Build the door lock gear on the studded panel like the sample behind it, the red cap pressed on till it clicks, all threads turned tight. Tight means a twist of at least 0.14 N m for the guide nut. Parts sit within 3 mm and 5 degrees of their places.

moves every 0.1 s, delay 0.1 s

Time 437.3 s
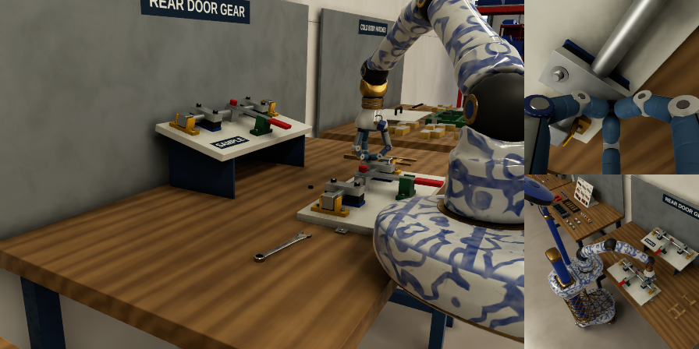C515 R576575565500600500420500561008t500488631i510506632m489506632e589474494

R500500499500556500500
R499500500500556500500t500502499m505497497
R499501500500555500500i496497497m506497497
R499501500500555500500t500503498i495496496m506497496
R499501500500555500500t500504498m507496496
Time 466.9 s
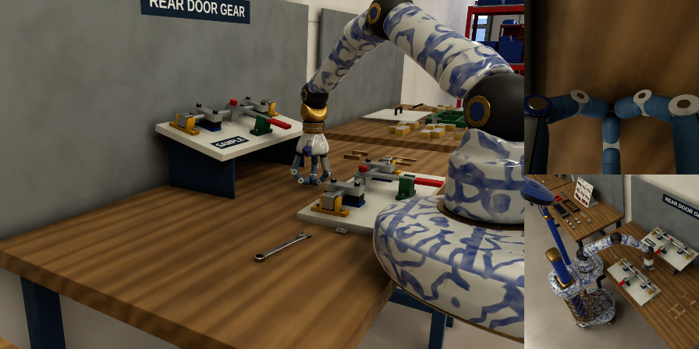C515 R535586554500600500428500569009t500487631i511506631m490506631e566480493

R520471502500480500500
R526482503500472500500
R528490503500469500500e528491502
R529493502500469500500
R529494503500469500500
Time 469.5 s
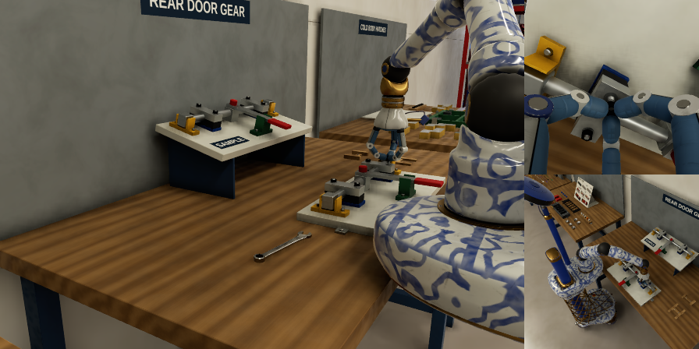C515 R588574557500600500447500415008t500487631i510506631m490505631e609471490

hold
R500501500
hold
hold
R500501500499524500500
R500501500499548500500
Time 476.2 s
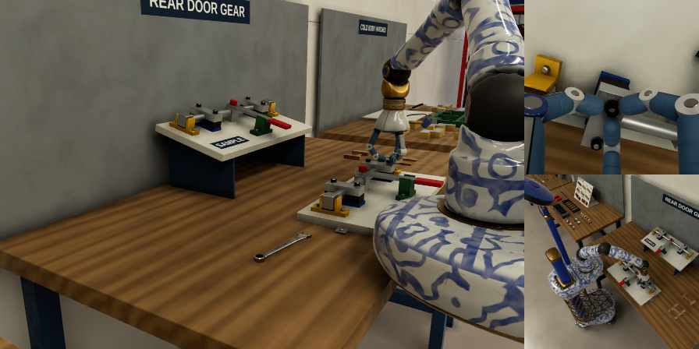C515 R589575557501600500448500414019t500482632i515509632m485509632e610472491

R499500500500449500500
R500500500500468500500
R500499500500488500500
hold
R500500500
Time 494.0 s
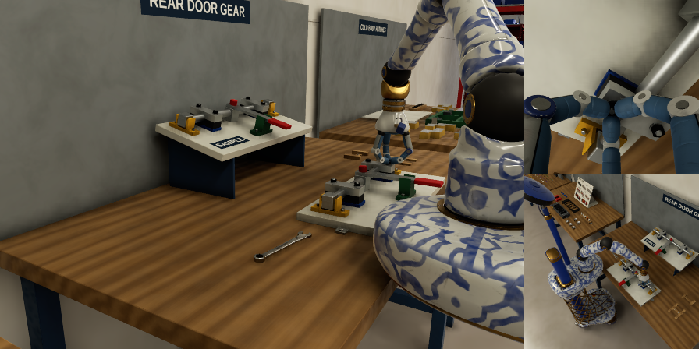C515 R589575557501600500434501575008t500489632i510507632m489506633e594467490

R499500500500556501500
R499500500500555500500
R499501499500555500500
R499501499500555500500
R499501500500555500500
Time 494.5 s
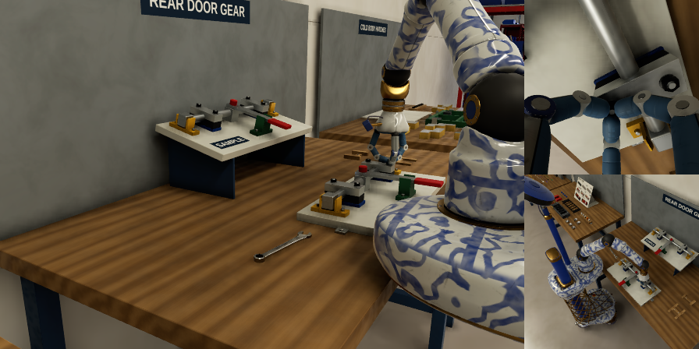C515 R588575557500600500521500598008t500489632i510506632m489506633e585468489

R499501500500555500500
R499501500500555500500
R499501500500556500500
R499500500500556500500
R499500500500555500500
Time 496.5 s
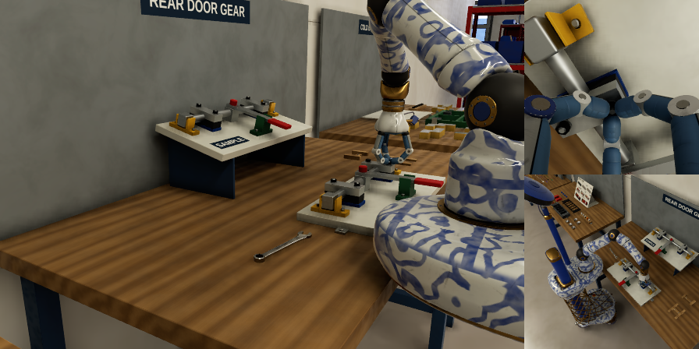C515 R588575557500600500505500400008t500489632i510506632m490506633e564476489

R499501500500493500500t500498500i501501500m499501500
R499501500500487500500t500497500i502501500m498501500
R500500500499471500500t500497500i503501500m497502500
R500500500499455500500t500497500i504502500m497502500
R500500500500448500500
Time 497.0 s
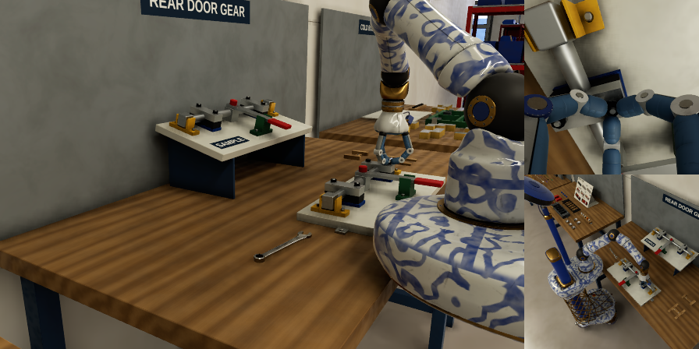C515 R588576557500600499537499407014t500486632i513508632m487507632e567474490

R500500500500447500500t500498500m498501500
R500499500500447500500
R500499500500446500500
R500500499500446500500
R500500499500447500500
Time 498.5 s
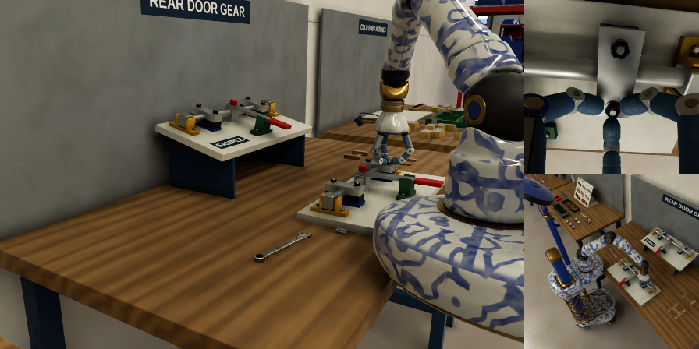C515 R588576557501600500582500557016t500485633i514508632m487508633e580469489

Rt500505500i496498500m504497500
Rt500505500i496497500m505498500
Rt500499500m500501500
R500501500500501500500t500503497i496497497m505497496
R500502500499504500500
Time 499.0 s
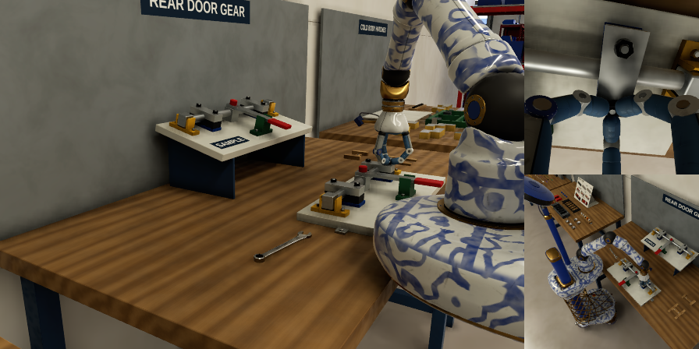C515 R588575557501600500580499560009t500488633i511506633m489506633e580468489

R500502499499508500500
R500502500500518500500
R500502500500528500500
R500502500500533500500
R500502500500534500500
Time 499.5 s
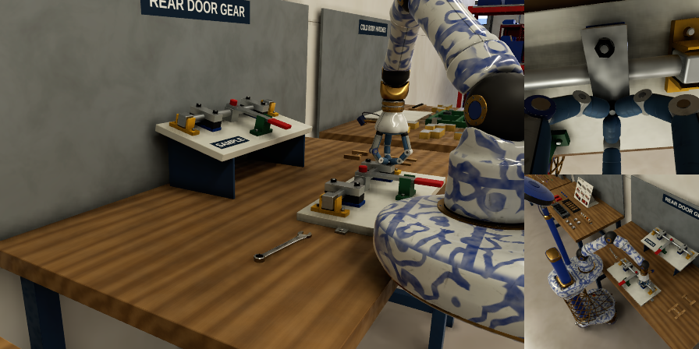C515 R588576557500600499597500526008t500489632i511506632m490506632e577470490

R499502500500535500500
R499502500500533500500
R500501500500526500500
R500501500500519500500t500503499i495499497m503496498
R500501500501516500500
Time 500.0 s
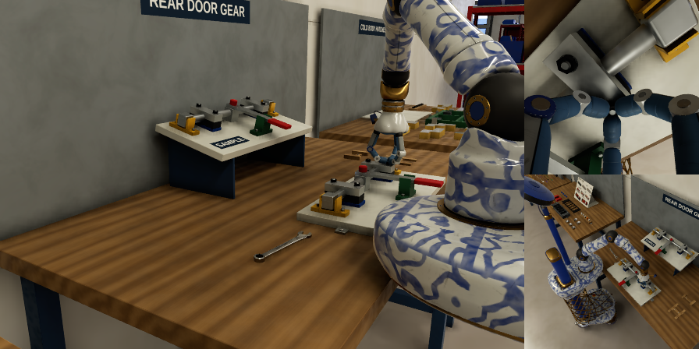C515 R588576557500600499597500475008t500489632i511506632m490506632e573471490

R500501500501515500500
R500502500500515500500
R500502500500515500500
R500502500500516500500t500504498i493499496m505495497
R500502500500516500500
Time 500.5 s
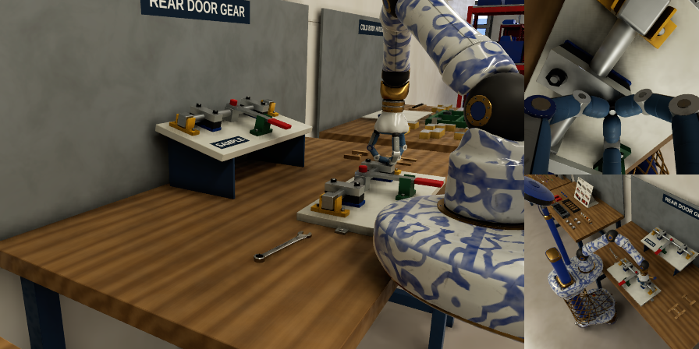C515 R588576557500600500585500447009t500489632i511506632m490506632e571472489

R500502500500515500500t500505497i492498495m506494495
R500502500500515500500t500506497i491498495
R500502500499515500500t500506496i490497494m507493494
R500502500499515500500
R500502500500516500500t500507495i488497492m508492493
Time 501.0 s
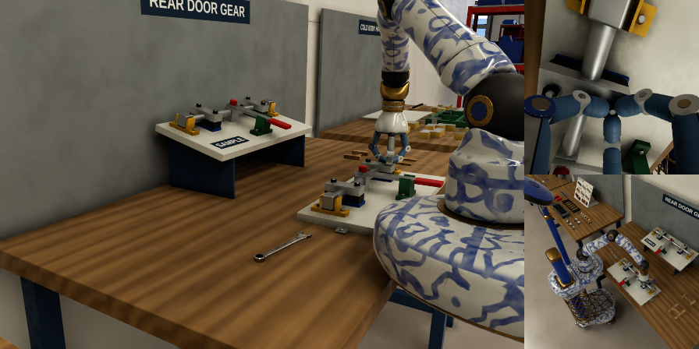C515 R588576557500600499570499428009t500489632i512506632m490507632e568473490

R500502500500515500500t500508495m509491492
R500502500500509500500i487496492
Rt500509494i486496491m510490491
hold
Rt500510493i485496489m511489490
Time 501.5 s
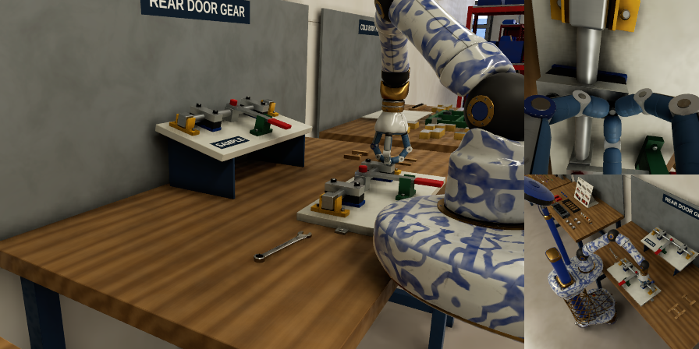C515 R588576557500600500560500420009t500489632i512506632m490507632e567474490

R500502500500502500500i484495489m512488489
R500502500500508500500
R500501500500513500500t500512492i483495487m513488488
R500501500500510500500
Rt500512491i481494486m514487487
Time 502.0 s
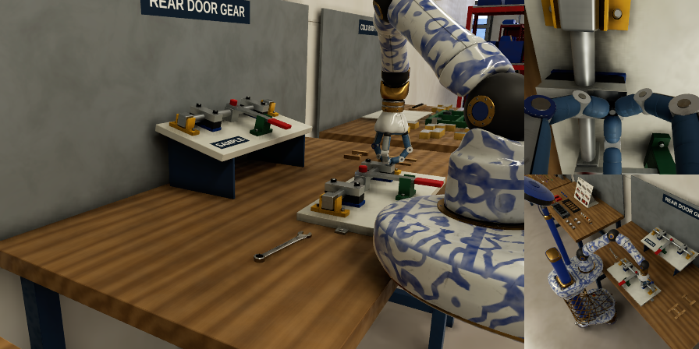C515 R588576557500600500550500413009t500489633i512506632m490507632e566474489

Rt500513491i481494485m515486486
Rt500513490i480494484m515486485
R500502500500502500500
R500502500500508500500t500514490i479493483m516485484
R500502500500513500500t500515489i478493482m517484483
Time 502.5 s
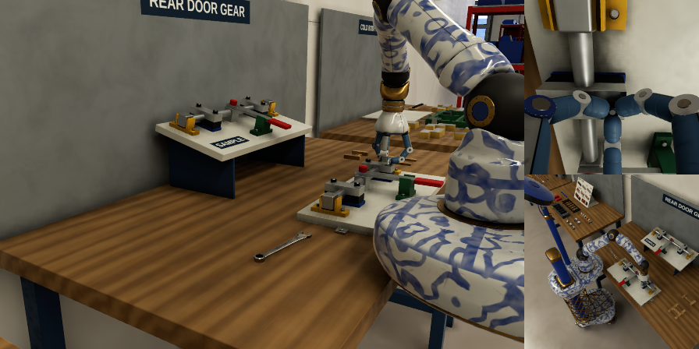C515 R588576557500600500545500411009t500489632i512506632m490507632e566474489

R500502500500510500500
Rt500516488i477492481m518484482
Ri476492480m518483481
hold
R500501500t500513491i481492485m515486486
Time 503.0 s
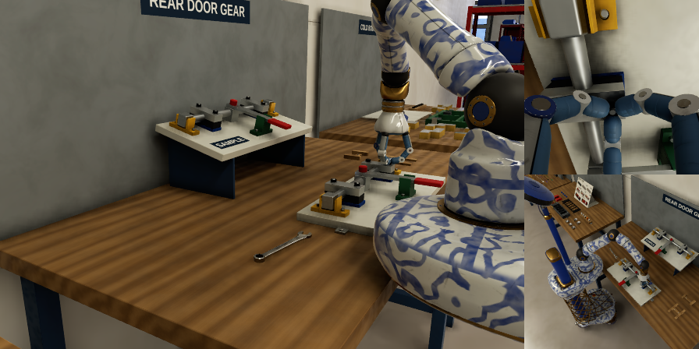C515 R588576557500600500538500408009t500489633i512506632m490507632e565474489

R500501500499499500500t500505497i493498496m506495496
R500500500499497500500t500499500i501500500m500501500
R500499500500497500500t500498500i501501500m499501500
R500496500t500497500i502501500m498501500
R500485500500499500500t500497500i503502500m497501500
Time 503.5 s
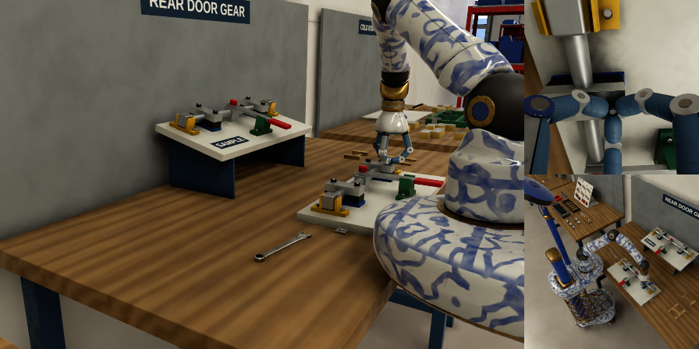C515 R588575557500600500542500409012t500487633i513506632m489508632e566474489

R501471501500500500500t500493500i506504500m494503500
R505460502500503500500t500488500i510506500m490505500
R511454504500506500500t500485500i513508501m486507500
R519457508500510500500t500488501i510507502m488506501
R525464510500513500500t500493501
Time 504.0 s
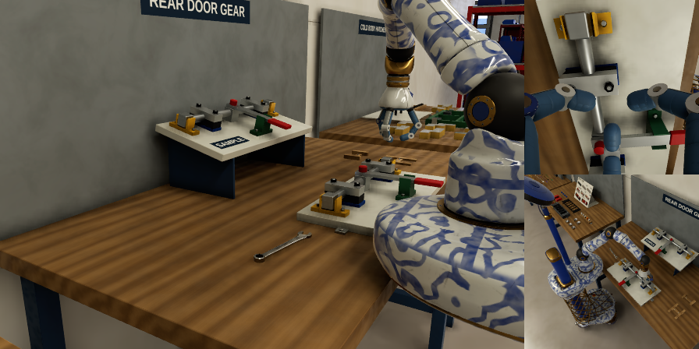C515 R593555559500600500534500406043t500470633i526514633m475515633e569468485

R522474509500511500500m496502501
R515484506500508501500
R507493503
R503498501499501500500
hold
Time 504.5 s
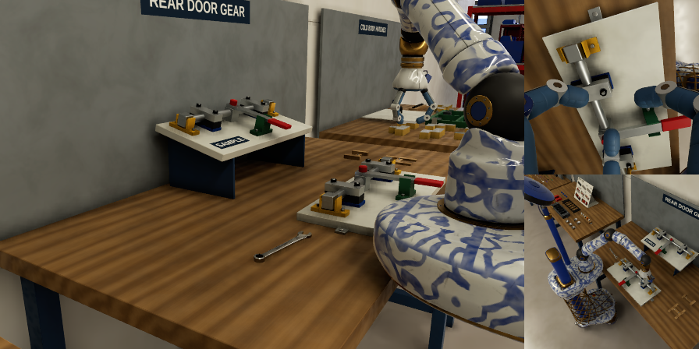C515 R600547562500600499522499403050t500467634i528516634m472517634e573468487

hold
hold
hold
hold
hold
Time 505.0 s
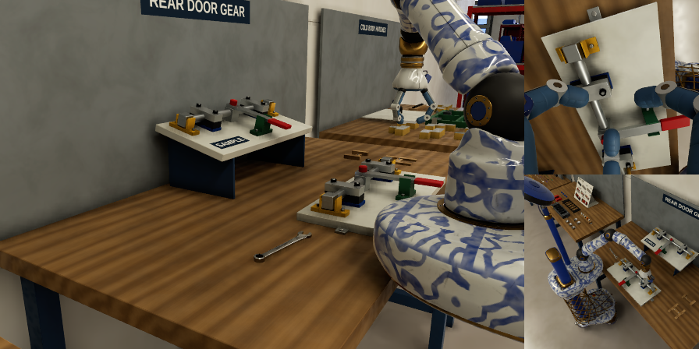C515 R600547562500600499522499403050t500467634i528516634m472517634e573468487

hold
hold
hold
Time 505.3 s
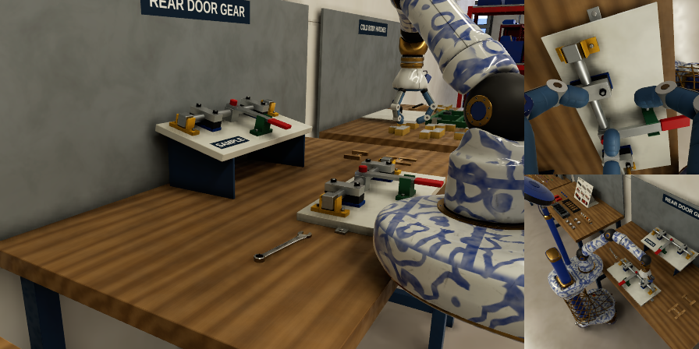C515 R600547562500600499522499403050t500467634i528516634m472517634e573468487

R500500500
done
